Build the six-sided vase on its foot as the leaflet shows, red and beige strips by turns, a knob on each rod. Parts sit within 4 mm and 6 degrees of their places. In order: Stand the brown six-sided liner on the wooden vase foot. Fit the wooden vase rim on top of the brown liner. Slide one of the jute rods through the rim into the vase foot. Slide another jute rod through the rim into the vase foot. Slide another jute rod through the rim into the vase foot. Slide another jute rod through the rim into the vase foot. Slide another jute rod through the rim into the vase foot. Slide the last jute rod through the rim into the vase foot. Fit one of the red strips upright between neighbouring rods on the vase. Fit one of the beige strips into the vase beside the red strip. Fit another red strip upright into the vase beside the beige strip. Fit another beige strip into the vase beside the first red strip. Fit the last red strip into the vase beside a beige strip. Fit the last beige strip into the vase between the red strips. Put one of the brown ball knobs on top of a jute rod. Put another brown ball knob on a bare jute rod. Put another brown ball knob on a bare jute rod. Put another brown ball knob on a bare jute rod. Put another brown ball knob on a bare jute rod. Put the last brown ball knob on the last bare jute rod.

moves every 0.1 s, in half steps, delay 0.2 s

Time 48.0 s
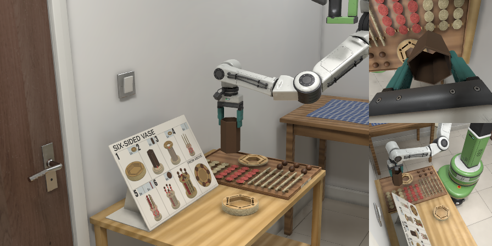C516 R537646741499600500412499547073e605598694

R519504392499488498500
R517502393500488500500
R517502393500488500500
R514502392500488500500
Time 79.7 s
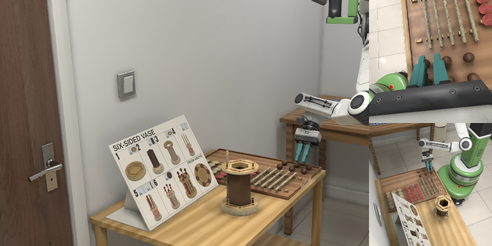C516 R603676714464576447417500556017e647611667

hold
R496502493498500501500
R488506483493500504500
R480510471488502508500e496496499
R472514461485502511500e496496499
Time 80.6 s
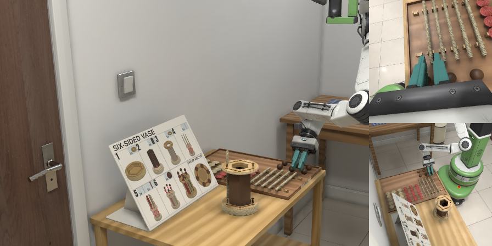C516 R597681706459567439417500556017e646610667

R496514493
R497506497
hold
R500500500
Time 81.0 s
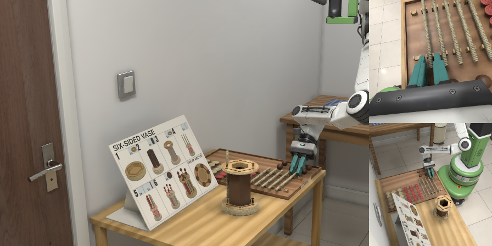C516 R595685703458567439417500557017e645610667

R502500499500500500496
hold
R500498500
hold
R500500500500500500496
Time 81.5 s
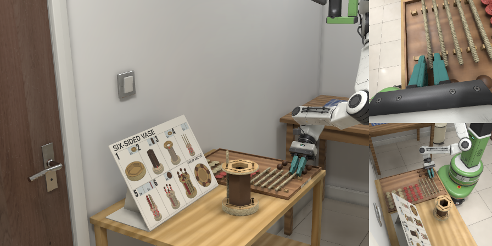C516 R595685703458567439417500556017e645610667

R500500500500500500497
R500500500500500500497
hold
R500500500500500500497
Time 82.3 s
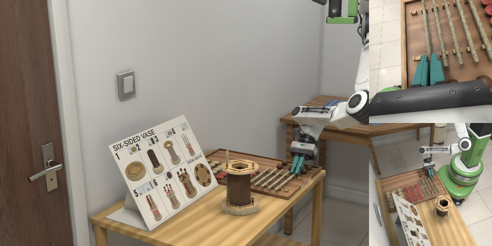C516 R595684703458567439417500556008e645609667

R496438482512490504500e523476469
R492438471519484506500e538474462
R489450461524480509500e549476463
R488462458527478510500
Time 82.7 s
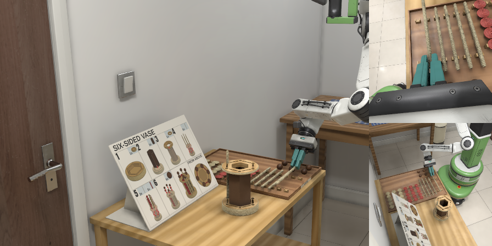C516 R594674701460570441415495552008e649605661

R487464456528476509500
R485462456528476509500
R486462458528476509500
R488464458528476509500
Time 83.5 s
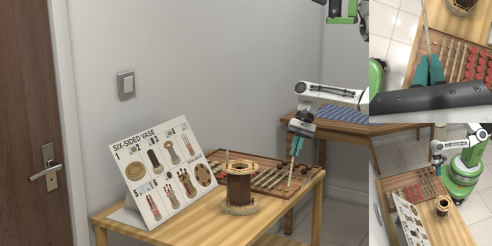C516 R589658684466585459406470515008e669598651

R486462458528478509500
R486462458528478509500
R486462458527476510500
R484462459527476510500
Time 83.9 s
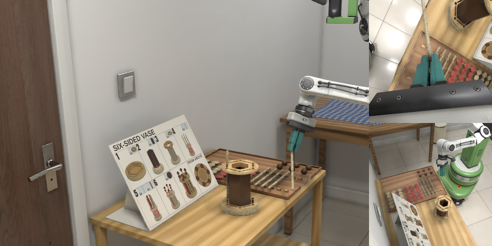C516 R586649674466590474408462488008e680597651

R484460459529476511500
R484460459529476511500
R484462459528476509500
R484460459528476509500
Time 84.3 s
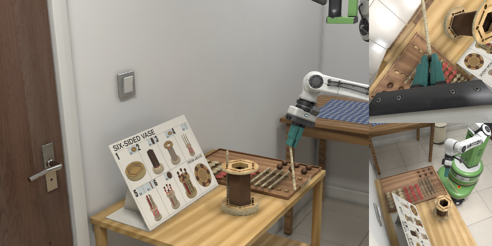C516 R582640665463592487415461464008e684598652

R483460457528476509500
R483460457528476509500
R482460460528478509500
R484460459528476509500
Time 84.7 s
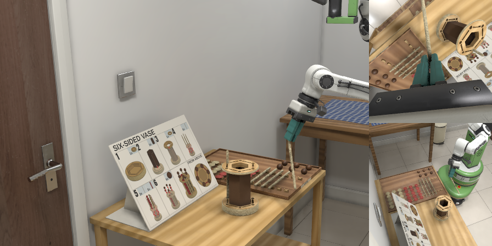C516 R579632656458591499426466442008e683598652

R483460457527476510500
R483458457527476510500
R481458458529476511500
R481458458529476511500
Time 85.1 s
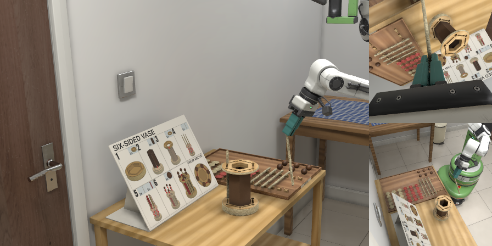C516 R575623647451587510440475424008e681598652

R483458457528476509500
R484458459526478508500
R485464463524480509500
R489472472517484507500
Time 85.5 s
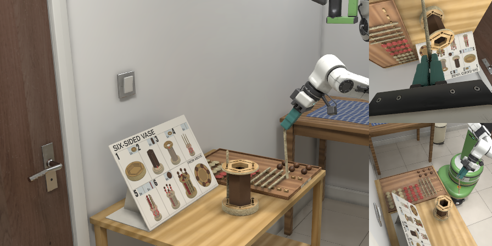C516 R572615639444581518454488412008e679597651

R492482482512490504500
R496490489507494502500e501492496
R498494494503496501500
R499496498501498502500
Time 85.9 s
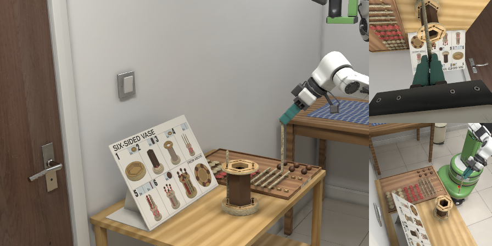C516 R569609633438575522465499406008e676596650

hold
hold
hold
R487492504
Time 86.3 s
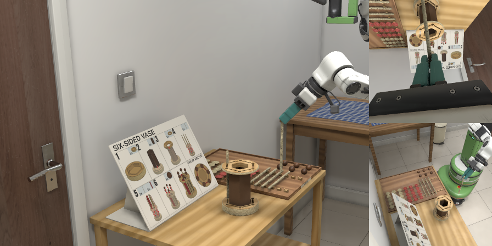C516 R569608632437574522467500406008e676595650

R470482510
R449472517
R432470519
R415480518
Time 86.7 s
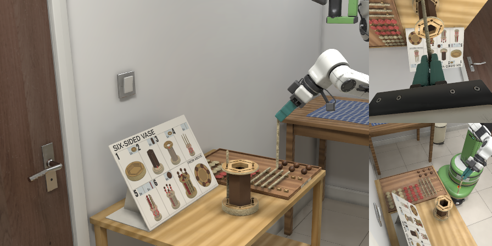C516 R563605634437574522467500406008e671593648

R405490513e424466494
R400498510e420466500
R401502508e416470507
R410506507e424472511
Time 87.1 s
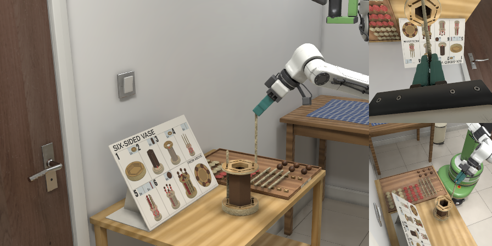C516 R543603637437574522467500406008e655586647

R424506507
R448502503
R469500502
R485500499
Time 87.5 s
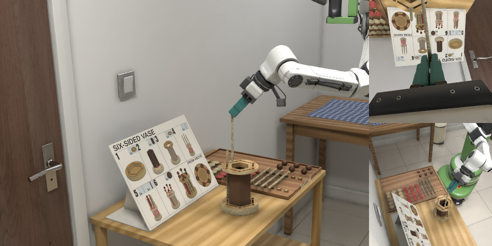C516 R527604638437574523467500406008e640580650

R494500500
hold
hold
hold
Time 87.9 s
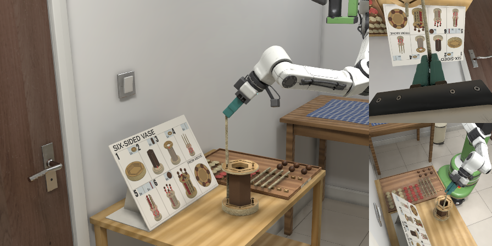C516 R525604638437574522467500406008e638580650

R500508500
R501514502
R501518502
R500518500
R500522500
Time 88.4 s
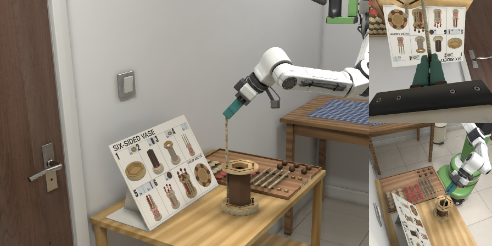C516 R525605638437574522467500406008e638580651

R500530500
R500548500
R500564500
R500578500
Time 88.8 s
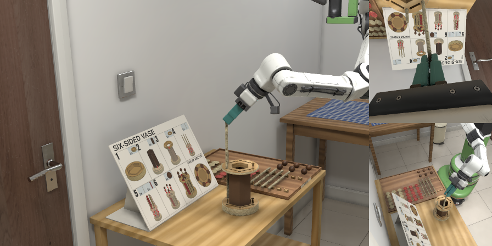C516 R525612638437574522467500406008e639585652

R502584499e501532516
R500582500
R500572500
R501556502
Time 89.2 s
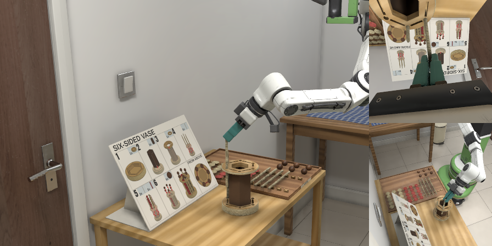C516 R525628638437574522467500406008e638592656

R502538499
R502526499
R500520500
R500518500
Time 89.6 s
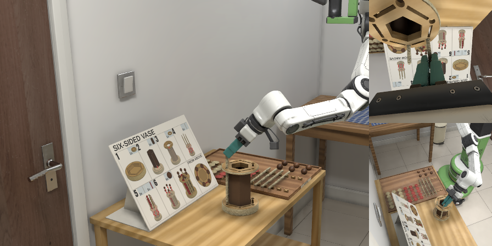C516 R525639638437574522467500406008e638595659

R500516500
hold
hold
hold
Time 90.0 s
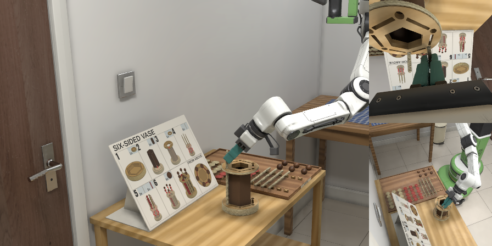C516 R525643638437574522467500406008e637596660

R502500499500500500512
hold
hold
hold
hold
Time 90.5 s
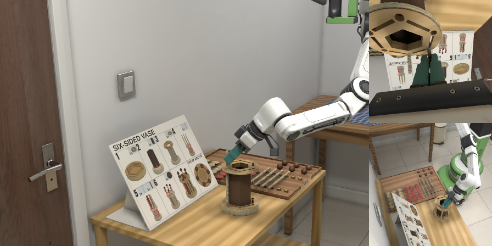C516 R525643638437574522467500406008e637596660

hold
hold
hold
R506490498
R517478494
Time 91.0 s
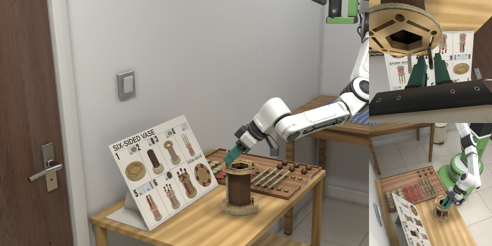C516 R525643638437574522467500406020e637596660

R534464495497502499497
R552454504493506498497e557500474
R556462521486514496500e559500476
R548482543478522492500
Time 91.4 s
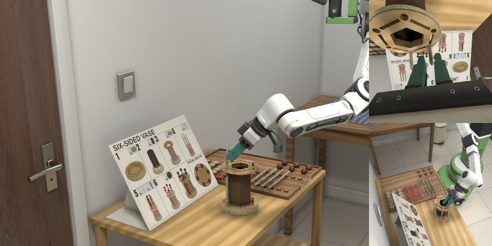C516 R530638637437575521466499406020e645597656

R541498558475526489500
R540502562473528490500
R539504561473526490500
R538504561473526490500e524494490
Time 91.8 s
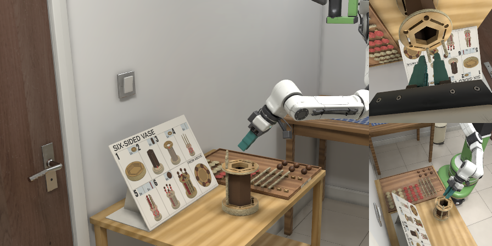C516 R539634645443580518454488412017e652597654

R538502561473528490500
R539502561473528490500
R539504561473526490500
R538506557473526490500
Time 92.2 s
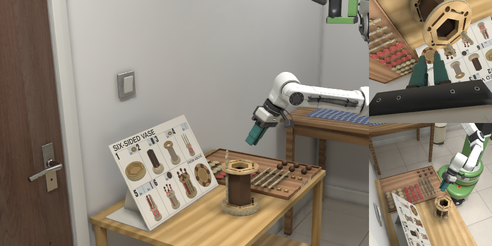C516 R548635659453587511435474429017e658597652

R539510554473526490500
R539516552473526490500e503486491
R540522550473526490500e501486491
R539526548473526490500e498490494
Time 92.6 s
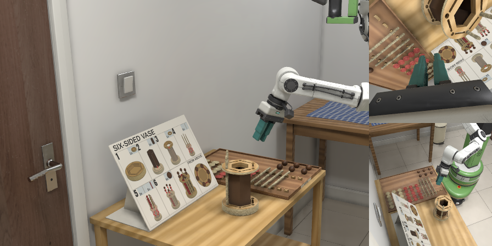C516 R557637672460592501421466449017e660595651

R539530548473526490500e496492495
R541532545473526490500
R540534543473524490500
R541534545474524492500
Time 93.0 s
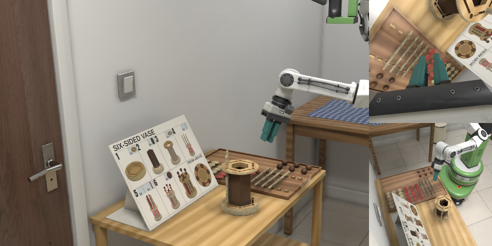C516 R564642681465593491412464469017e659593650

R541534545473526490500
R540534543473526490500
R538534544473526490500
R539532546473526490500
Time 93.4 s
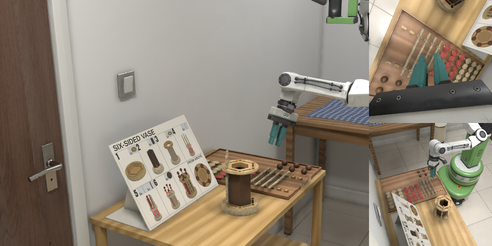C516 R574650691468592477406467497017e654592650

R539532546473526490500
R539534546473524490500
R538534544474524492500
R539532546474526492500
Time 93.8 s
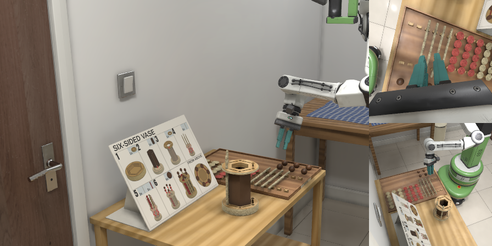C516 R582658701469588465405475521017e645592654

R541532545473526490500
R539534546473524490500
R536538543474524492500
R532546538476522491500
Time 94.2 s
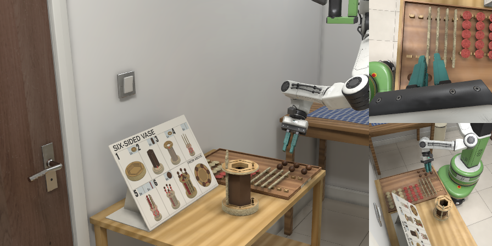C516 R590664709467583456410486540017e636595659

R524546528483516493500e479532543
R514538516492508496500
R506524506497502499500
hold
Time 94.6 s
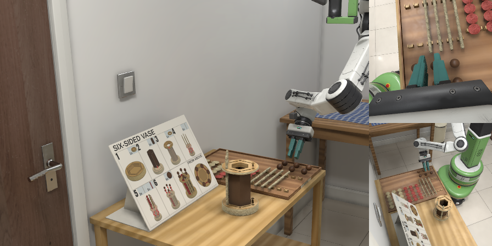C516 R596674718464577447417499556017e628602671

R500502500
hold
hold
R492504488495500504500
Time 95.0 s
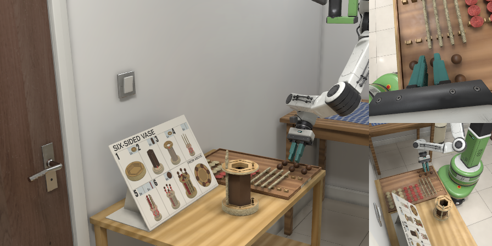C516 R597677718464577447417500556017e628602671

R483508476489502506500
R476514466486502509500
R472518461485500511500
R478520467490500508500
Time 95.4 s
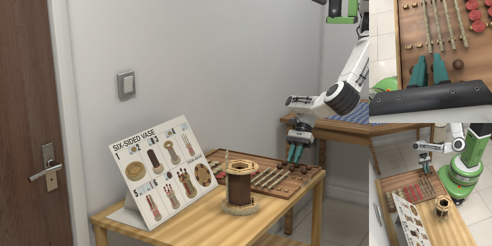C516 R594678715461573443418500557017e627602671

R486522477495500504500
R490520484
R492518490
R496512495
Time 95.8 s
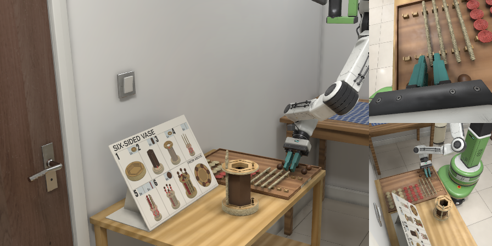C516 R590683708458567438417500556017e626602672

hold
hold
R500498500500500500496
hold
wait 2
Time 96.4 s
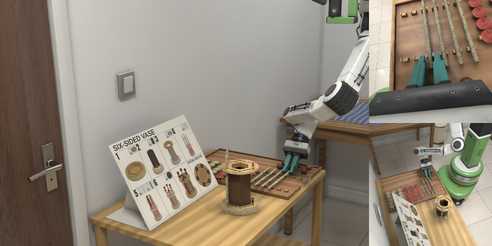C516 R589685707458567439417500556017e626602672

R500500500500500500497
hold
R500500500500500500497
hold
